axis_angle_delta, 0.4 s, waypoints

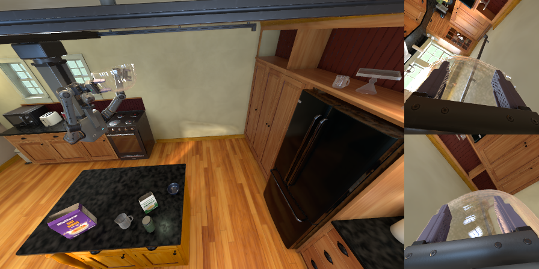R 609 -154 1067, 91 41 2, -15 38 -91, 75. L 610 158 1064, 91 -41 -1, 17 35 92, 75. Base. Camera 1531 -1120 1367, -16 79 -59, 99 16 -5

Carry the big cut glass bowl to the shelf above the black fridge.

right position: -0.2 1.7 0.4; rotation: -0.04 -0.20 0.98 2.5; gripper: 7.4
left position: -0.3 -1.6 0.8; rotation: -0.61 -0.40 -0.69 3.1; gripper: 7.4
base: 0.5 0.8 1.7
